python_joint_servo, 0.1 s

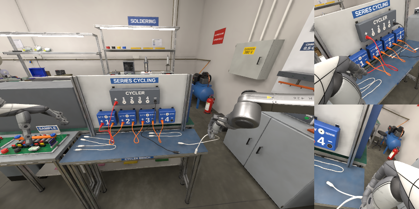R joints 102 93 -102 119 -109 51 -101, 557 -323 944, 6 20 -98, 95 -30 -1, 0, tips 19 44 122, 20 55 123, 7 48 68, -11 47 60. L joints 33 109 -19 118 125 -53 13, 513 400 1060, -12 -32 -94, -94 34 1, 104, tips 9 10 133, 25 -112 135, 6 -113 135, -11 -113 131. Torso joints 610. Base. Camera 145 -7 1340, 90 -7 -44, -8 -100 0
right.servo_j([1.772, 1.619, -1.782, 2.083, -1.895, 0.898, -1.767])
right.gripper.move(0.000)
right.move_thumb(0.019, 0.044, 0.122)
right.move_index(0.020, 0.055, 0.123)
right.move_middle(0.007, 0.048, 0.068)
right.move_ring(-0.011, 0.047, 0.060)
left.servo_j([0.571, 1.908, -0.335, 2.058, 2.186, -0.929, 0.223])
left.gripper.move(0.104)
left.move_thumb(0.009, 0.010, 0.133)
left.move_index(0.025, -0.112, 0.135)
left.move_middle(0.006, -0.113, 0.135)
left.move_ring(-0.011, -0.113, 0.131)
torso.move(0.610)
base.move(0.000, 0.000, 0.000)

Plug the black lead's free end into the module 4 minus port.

right.move_thumb(0.020, 0.055, 0.118)
right.move_index(0.021, 0.046, 0.118)
